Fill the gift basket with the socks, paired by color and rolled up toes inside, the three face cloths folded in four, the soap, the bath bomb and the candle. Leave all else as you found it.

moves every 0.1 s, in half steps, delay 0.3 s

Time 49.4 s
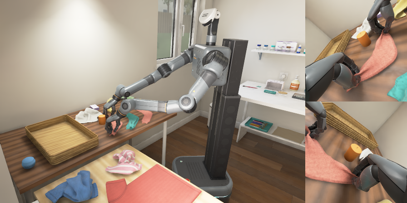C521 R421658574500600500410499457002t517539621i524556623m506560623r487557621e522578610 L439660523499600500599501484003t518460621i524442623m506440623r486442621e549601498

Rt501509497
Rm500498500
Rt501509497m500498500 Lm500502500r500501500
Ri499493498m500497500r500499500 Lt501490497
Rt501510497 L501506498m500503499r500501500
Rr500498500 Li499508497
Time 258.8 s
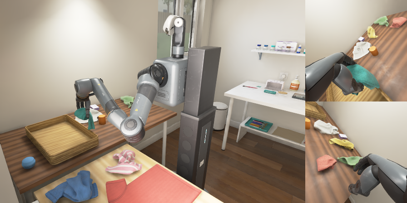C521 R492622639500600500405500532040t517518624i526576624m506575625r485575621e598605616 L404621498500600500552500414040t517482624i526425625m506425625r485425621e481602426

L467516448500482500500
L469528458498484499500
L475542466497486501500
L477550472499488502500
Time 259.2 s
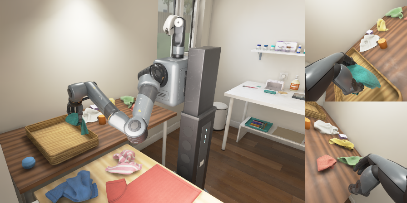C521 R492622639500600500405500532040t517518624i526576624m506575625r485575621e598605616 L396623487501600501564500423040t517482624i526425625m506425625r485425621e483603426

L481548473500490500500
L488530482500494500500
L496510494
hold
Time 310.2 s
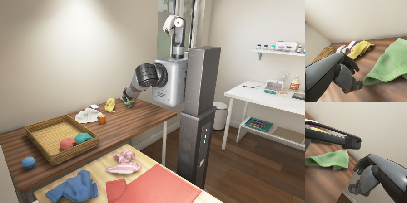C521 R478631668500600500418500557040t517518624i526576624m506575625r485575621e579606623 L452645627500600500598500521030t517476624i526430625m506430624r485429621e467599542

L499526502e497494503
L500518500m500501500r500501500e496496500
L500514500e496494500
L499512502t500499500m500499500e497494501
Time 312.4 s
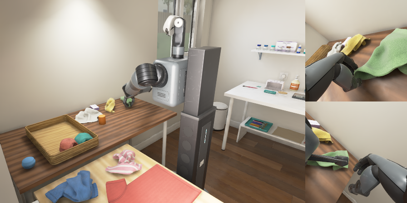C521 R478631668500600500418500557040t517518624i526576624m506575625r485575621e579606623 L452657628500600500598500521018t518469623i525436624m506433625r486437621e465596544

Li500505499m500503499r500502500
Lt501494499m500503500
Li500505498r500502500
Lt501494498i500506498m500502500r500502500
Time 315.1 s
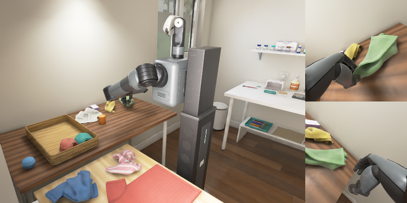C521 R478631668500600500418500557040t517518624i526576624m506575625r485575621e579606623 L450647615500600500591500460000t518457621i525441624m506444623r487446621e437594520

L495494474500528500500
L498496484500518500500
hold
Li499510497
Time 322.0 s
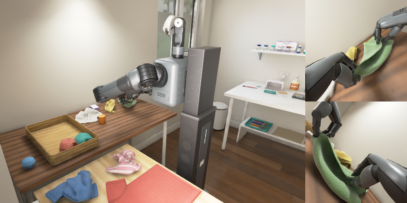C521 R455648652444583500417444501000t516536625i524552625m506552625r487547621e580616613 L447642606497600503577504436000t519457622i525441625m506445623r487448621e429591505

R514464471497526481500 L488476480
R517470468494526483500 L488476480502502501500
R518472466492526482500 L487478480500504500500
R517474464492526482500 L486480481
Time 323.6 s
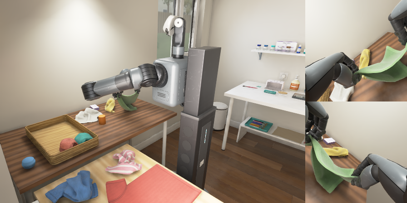C521 R469623623492600506426490566000t515535625i524550625m506552625r487547621e564629591 L437623590494600506571509431000t519457621i525441625m506445623r487448621e422579485

hold
R500498500 L501498498
R500490500e503488503 L501490498e499484502
R500476500e504474501 L500476500e499470502
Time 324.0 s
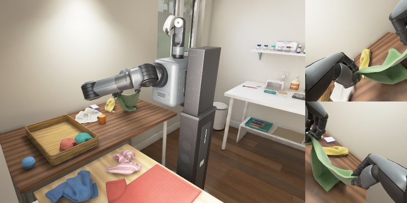C521 R469623623494600505426492567000t515535625i524550625m506552625r487547621e563629591 L437623590494600506571509430000t519457621i525441625m506445623r487448621e422579484

R500462500e502462501 L500462500e500460500
R501450498e497458501 L500452500e500456500
R500448500e495456502 L500448500e499454502
R500452500e497458501 L500450500e499456502
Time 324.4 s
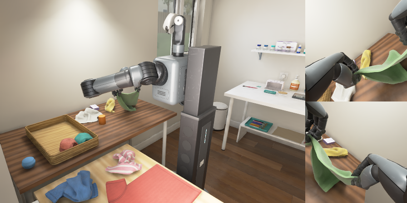C521 R469619623494600505426492567000t515535625i524550625m506552625r487547621e563626592 L437619590494600506571509431000t519457621i525441625m506445623r487448621e422576484

R502458501e500458500 L500456500e500458500
R500458500e500458500 L500458500e500458500
R500458500e500458500 L501458498e500458500
R500460500e501460498 L501460498e500460500
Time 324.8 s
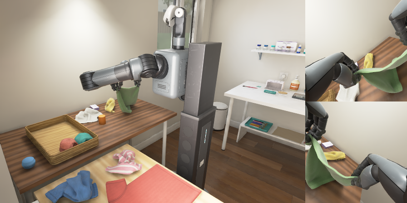C521 R469608623493600506426491567000t515535625i524550625m506552625r487547621e562617592 L437608590494600506571509431000t519457621i525441625m506445623r487448621e422566485

R500462500e503460499 L500462500e500460500
R500462500e504460500 L500462500e500460500
R501470498e508460497 L500470500e502464501
R501484498e508474497 L502484501e502476501
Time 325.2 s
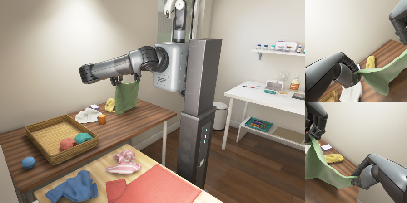C521 R469599623493600506426491567000t515535625i524550625m506552625r487547621e562608592 L437599589494600506571509431000t519457621i525441625m506445623r487448621e422557484

hold
hold
R499498502
hold
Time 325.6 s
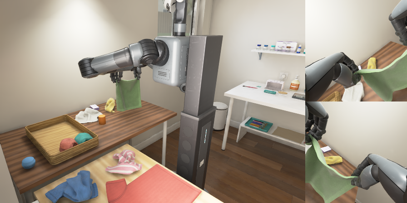C521 R470594623494600506426492567000t515535625i524550625m506552625r487547621e563600591 L437594589494600506571509430000t519457621i525441625m506445623r487448621e422550485

hold
hold
hold
hold
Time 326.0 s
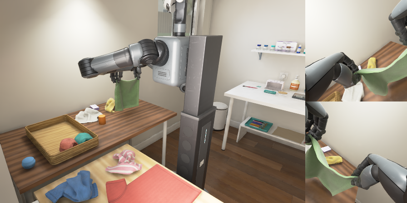C521 R469594623494600505426492567000t515535625i524550625m506552625r487547621e563600592 L437594590494600506571509431000t519457621i525441625m506445623r487448621e422550485

hold
hold
hold
hold
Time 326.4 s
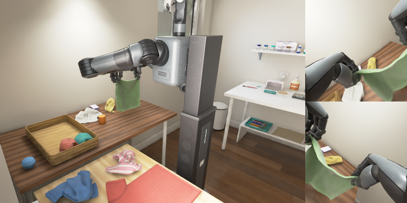C521 R469594623494600506426492567000t515535625i524550625m506552625r487547621e563600592 L437594590494600506571509431000t519457621i525441625m506445623r487448621e422550485

hold
hold
hold
hold
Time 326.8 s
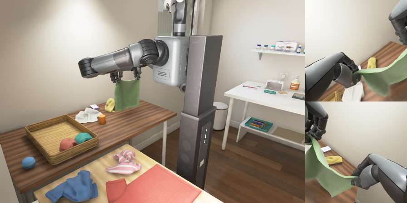C521 R469594623494600506426492567000t515535625i524550625m506552625r487547621e563600592 L437594590494600506571509431000t519457621i525441625m506445623r487448621e422550485

hold
hold
hold
hold
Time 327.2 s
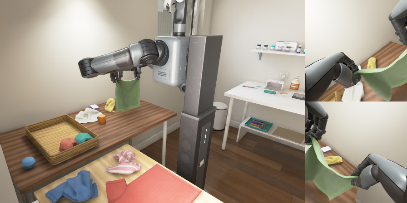C521 R469594623494600506426492567000t515535625i524550625m506552625r487547621e563600592 L437594590494600506571509431000t519457621i525441625m506445623r487448621e422550485

hold
hold
hold
hold
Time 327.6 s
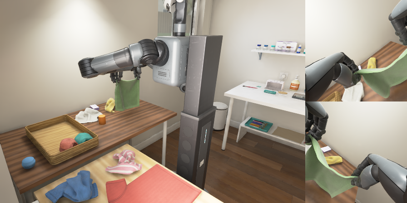C521 R469594623494600506426492567000t515535625i524550625m506552625r487547621e563600592 L437594590494600506571509431000t519457621i525441625m506445623r487448621e422550485

hold
hold
hold
hold
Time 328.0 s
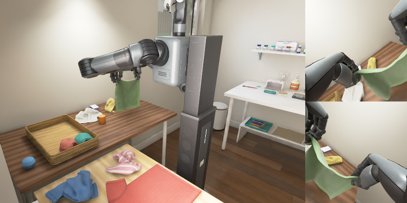C521 R469594623494600506426492567000t515535625i524550625m506552625r487547621e563600592 L437594590494600506571509431000t519457621i525441625m506445623r487448621e422550485

hold
hold
hold
hold
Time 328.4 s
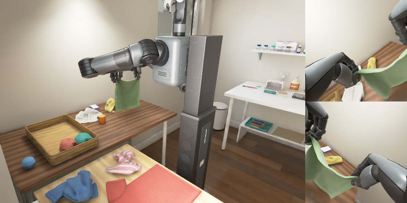C521 R469594623494600506426492567000t515535625i524550625m506552625r487547621e563600592 L437594590494600506571509431000t519457621i525441625m506445623r487448621e422550485

hold
hold
hold
hold
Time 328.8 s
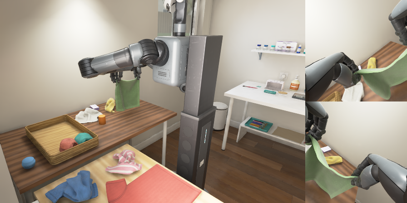C521 R469594623494600506426492567000t515535625i524550625m506552625r487547621e563600592 L437594590494600506571509431000t519457621i525441625m506445623r487448621e422550485

hold
hold
hold
hold
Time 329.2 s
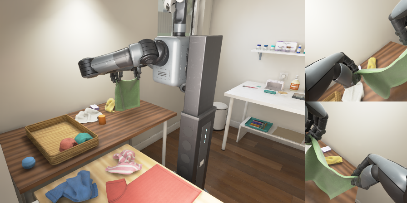C521 R469594623494600506426492567000t515535625i524550625m506552625r487547621e563600592 L437594590494600506571509431000t519457621i525441625m506445623r487448621e422550485

hold
hold
hold
hold
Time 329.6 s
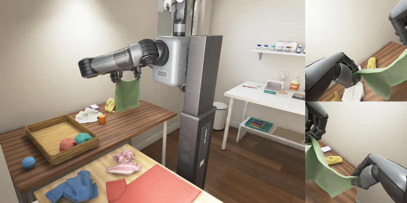C521 R469594623494600506426492567000t515535625i524550625m506552625r487547621e563600592 L437594590494600506571509431000t519457621i525441625m506445623r487448621e422550485

hold
hold
hold
hold
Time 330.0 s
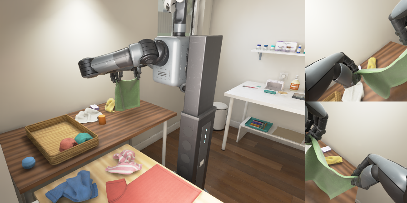C521 R469594623494600506426492567000t515535625i524550625m506552625r487547621e563600592 L437594590494600506571509431000t519457621i525441625m506445623r487448621e422550485

hold
hold
R504500501 L497500497
R505500504 L496500494
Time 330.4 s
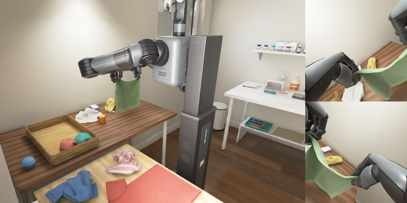C521 R469594623494600506426492567000t515535625i524550625m506552625r487547621e563600592 L437594590494600506571509431000t519457621i525441625m506445623r487448621e422550485

R505500504 L496498494
R503500503 L497498497
R503500503 L497500497
R505500504 L498500495
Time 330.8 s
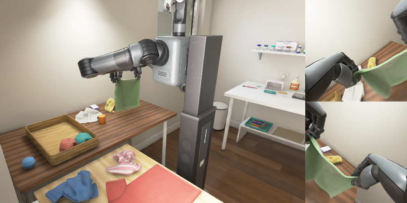C521 R470594623494600505426492567000t515535625i524550625m506552625r487547621e563600592 L436594589494600506571509431000t519457621i525441625m506445623r487448621e422549484

R505500504 L496498494
R505500504
L497500497
hold
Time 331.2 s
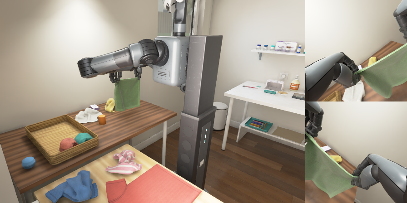C521 R471594624493600505426491567000t515535625i524550625m506552625r487547621e564600592 L435594588494600506571509430000t519457621i525441625m506445623r487448621e422549483

R500500500
L500500500
hold
hold
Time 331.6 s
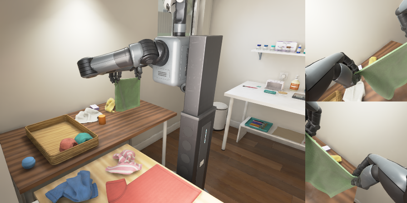C521 R471594624493600505426491567000t515535625i524550625m506552625r487547621e564600592 L435594587494600506571509430000t519457621i525441625m506445623r487448621e422549482

hold
hold
hold
hold
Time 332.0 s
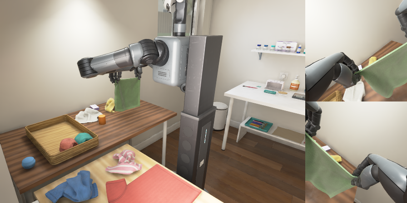C521 R471594624494600505426492567000t515535625i524550625m506552625r487547621e564600592 L435594587494600506571509431000t519457621i525441625m506445623r487448621e422549482

R499502497501498498500 L499506497498492499500
R496504494499496497500 L495512496497484497500
R494504493497494497500 L495514496497482497500
R494504493497494497500 L496514494497482497500
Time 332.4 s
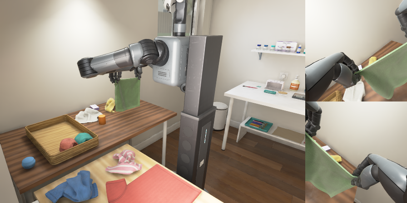C521 R471594624494600506426492567000t515535625i524550625m506552625r487547621e564600592 L435594587494600506572508431000t519457621i525441625m506445623r487448621e422549482

R496504494497494497500 L496514494497482497500
R497506492497494497500 L496514494498482495500
R495506491498494495500 L496514494497482497500
R494506493498494495500 L496514494497480497500
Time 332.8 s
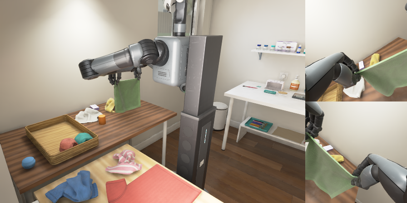C521 R470595623496600503423495563000t515535625i524550625m506552625r487547621e563600592 L434598586496600503582505442000t518457621i525442625m506445623r487448621e422552485

R494506493497496497500 L495514496497480497500
R496506494497496497500 L497514497499482497500
R507510494499494497500 L506514496499486497500
R517516496498494499500 L515516495500486500500
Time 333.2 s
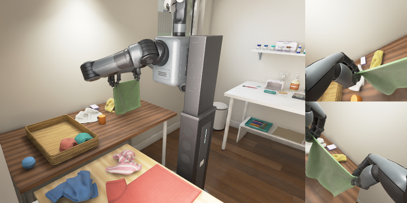C521 R469597621499600501420499560000t515535625i524550625m506552625r487547621e561600593 L433601585499600500589501455000t518457621i525442625m506444623r487448621e423555488

R521520495499494502500 L521518495500488500500
R522522498500494500500 L523518496500488500500
R522522498500494500500 L521518495500488500500e507510516
R520522497500494500500 L519518497500488500500
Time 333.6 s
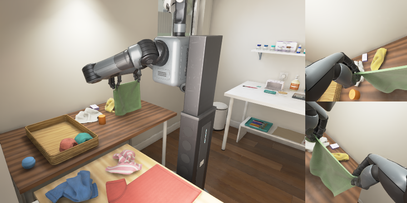C521 R470600620500600500418500557000t515535625i524550625m506552625r487547621e563600592 L435604584500600500593500464000t518457621i525442625m506444623r487448621e424557489

R519522495 L519516497
R519522495 L518516492
R518522492 L516516491
R518522492 L516518491
